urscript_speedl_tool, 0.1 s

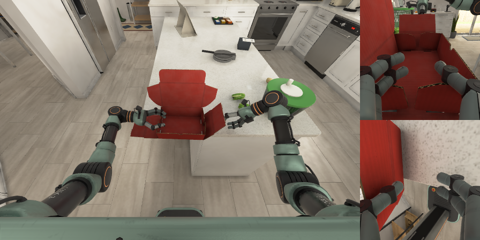R 245 561 419, -61 79 11, 80 61 3, 50, tips 0 -34 145, 12 33 147, -12 33 147. L -91 546 430, 99 13 -2, -3 7 -100, 42, tips 0 31 145, 12 -31 146, -12 -25 146. Base. Head 0 52. Camera 631, 0 79 62, 100 0 0

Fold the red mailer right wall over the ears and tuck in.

speedl(in_tool([0.005, -0.105, 0.013, 0.12, -0.04, -0.04]), a=5) # right
rq_move(153) # right
set_thumb([0.000, 0.000, 0.000]) # right
set_index([0.000, 0.000, 0.000]) # right
set_middle([0.000, 0.000, 0.000]) # right
speedl(in_tool([0.000, 0.000, 0.000, 0.00, 0.00, 0.00]), a=5) # left
rq_move(160) # left
set_thumb([0.000, 0.000, 0.000]) # left
set_index([0.000, 0.000, 0.000]) # left
set_middle([0.000, 0.000, 0.000]) # left
set_base([0.000, 0.000, 0.00])
set_head([0.00, 0.00])
